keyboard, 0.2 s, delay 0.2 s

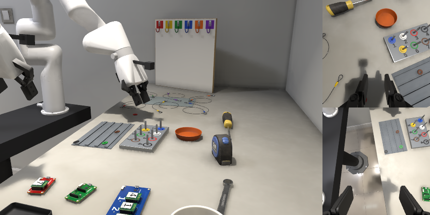R -344 147 655, 11 90 42, 92 6 -38, 89. L -74 248 984, 39 88 -28, -58 0 -81, 34. Camera 336, 0 28 96, 100 0 0

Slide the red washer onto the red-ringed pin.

L> a5 f17 w17
